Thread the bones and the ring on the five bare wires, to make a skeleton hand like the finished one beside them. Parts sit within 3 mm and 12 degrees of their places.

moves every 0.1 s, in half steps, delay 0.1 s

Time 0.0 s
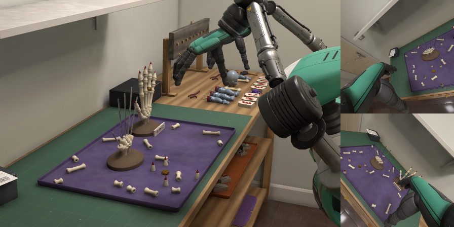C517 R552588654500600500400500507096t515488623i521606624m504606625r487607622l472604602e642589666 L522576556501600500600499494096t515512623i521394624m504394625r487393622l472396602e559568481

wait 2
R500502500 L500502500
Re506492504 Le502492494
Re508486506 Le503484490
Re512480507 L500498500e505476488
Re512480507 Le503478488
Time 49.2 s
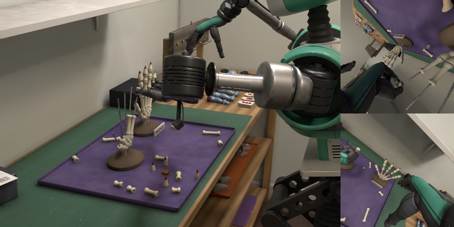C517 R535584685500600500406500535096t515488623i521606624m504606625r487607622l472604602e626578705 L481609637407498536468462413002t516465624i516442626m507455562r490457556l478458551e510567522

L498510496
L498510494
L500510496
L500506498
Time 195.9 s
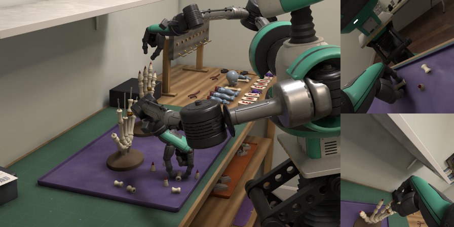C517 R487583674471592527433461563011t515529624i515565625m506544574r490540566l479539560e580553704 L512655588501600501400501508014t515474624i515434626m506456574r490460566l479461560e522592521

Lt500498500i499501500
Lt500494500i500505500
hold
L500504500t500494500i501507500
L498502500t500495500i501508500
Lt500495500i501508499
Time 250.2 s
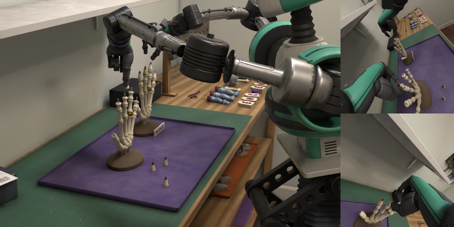C517 R487583674471592527433461563011t515529624i515565625m506544574r490540566l479539560e580553704 L470594615501600500504500400001t515466624i516444626m506455563r490457556l478458551e521556527

hold
L500500500500500502500
hold
L502502500500500502500
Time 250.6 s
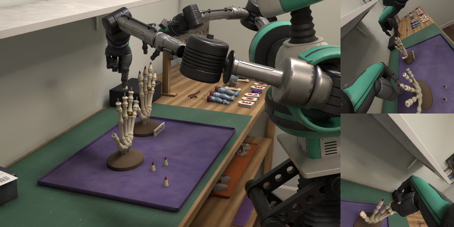C517 R487583674471592527433461563011t515529624i515565625m506544574r490540566l479539560e580553704 L470594615501600501505501400001t515466624i516444626m506455563r490457556l478458551e521556527

L502506500502500504500
L500508500502500504500
L500510500
L500510500
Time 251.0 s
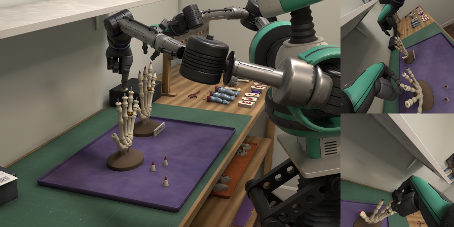C517 R487583674471592527433461563011t515529624i515565625m506544574r490540566l479539560e580553704 L470596615498600502505502400001t515466624i516444626m506455563r490457556l478458551e521556526

L500510500
L500510500
L500510500
L500510500
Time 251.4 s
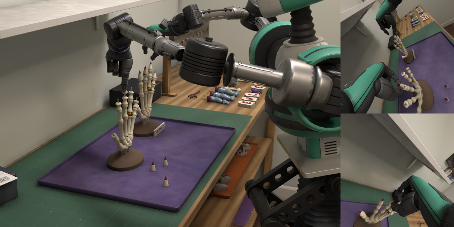C517 R487583674471592527433461563011t515529624i515565625m506544574r490540566l479539560e580553704 L470598615498600502505502400001t515466624i516444626m506455563r490457556l478458551e521557525

L500510500
L502508500
hold
hold
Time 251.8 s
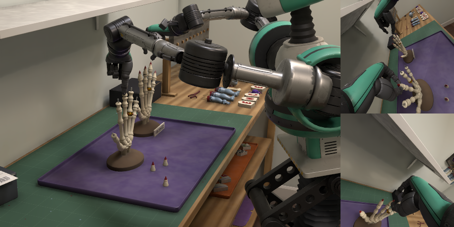C517 R487583674471592527433461563011t515529624i515565625m506544574r490540566l479539560e580553704 L470600615498600502505502400001t515466624i516444626m506455563r490457556l478458551e520558525

hold
Lt500496499i501505499
L500500500t501500500i500501500
Lt500501500i500499500
Lt500502500i500499500
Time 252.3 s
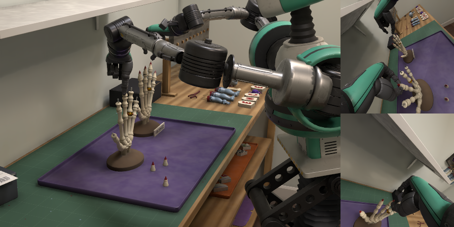C517 R487583674471592527433461563011t515529624i515565625m506544574r490540566l479539560e580553704 L470600615498600502505502400003t516467624i516443626m506455563r490457556l478458551e520558525

Lt500502500i500498500
Lt500503500i500497500
Lt500508500i499490499m500502503r500502504l501502502
Lt500507500i499490499m500502505r500501504l500501503
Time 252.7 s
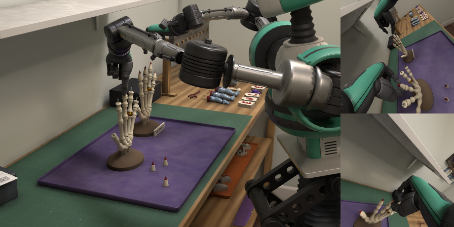C517 R487583674471592527433461563011t515529624i515565625m506544574r490540566l479539560e580553704 L470600615498600502505502400007t515470624i516441626m506455563r490457556l478458551e520558525

Lt500504500m500501508r500502507l501502506
Ll500500504
Lm500500504r500500503l500500502
Lm500500502r500500502l500500502
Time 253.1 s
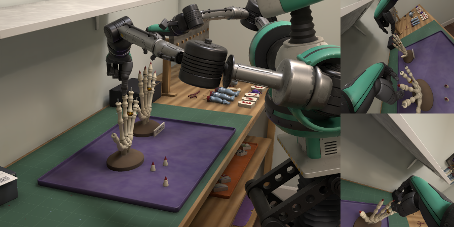C517 R487583674471592527433461563011t515529624i515565625m506544574r490540566l479539560e580553704 L470600615498600502505502400016t515475624i515432625m507457572r490459563l478460557e520558525

L500488500m500500502r500500502
L500468500m500500502
L500452500m500499502r500500502l501500501
L502448498
L502458498e506474506
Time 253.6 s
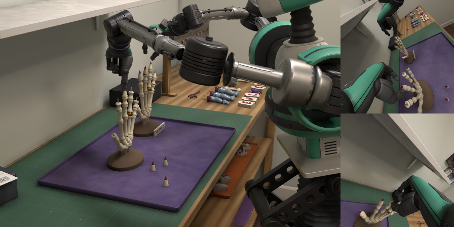C517 R487583674471592527433461563011t515529624i515565625m506544574r490540566l479539560e580553704 L470594615498600502505502400016t515475625i515432625m507457573r490459565l478460559e521556526

Ll500501501e504486502
hold
hold
hold
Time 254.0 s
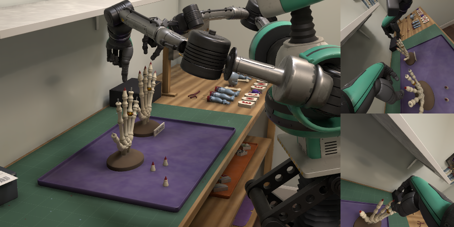C517 R487583674471592527433461563011t515529624i515565625m506544574r490540566l479539560e580553704 L470589615498600502505502400016t515475625i515432625m507456574r490459566l478461560e521554527

L500498500
Le494526502
Le490542507
Le490550509
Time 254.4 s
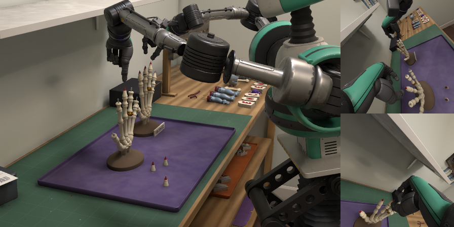C517 R487583674471592527433461563011t515529624i515565625m506544574r490540566l479539560e580553704 L470589615498600502505502400016t515475625i515432625m507456574r490459566l478461560e520558527

Le493544512
Le495546514
Le497544518
Le499542522
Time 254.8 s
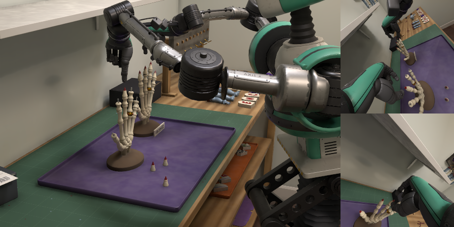C517 R487583674471592527433461563011t515529624i515565625m506544574r490540566l479539560e580553704 L470589615498600502505502400016t515475625i515432625m507456574r490459566l478461560e520565529

hold
hold
Le500506504
hold
